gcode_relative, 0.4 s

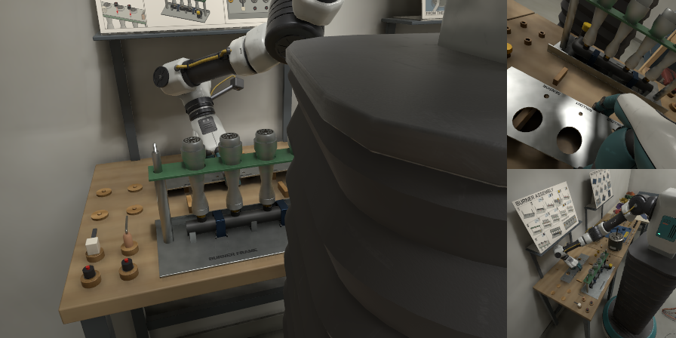R 228 -514 17, -20 -6 -98, -24 97 -1, 73, tips 15 4 125, 24 96 125, 6 87 124, -10 43 56, -22 42 51. Base. Camera 183 241 393, -1 -90 -44, -100 3 -2

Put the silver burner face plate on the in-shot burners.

G91 G1 X0.5 Y0.5 Z6.1 A0.0 B0.0 C0.0 S58.3
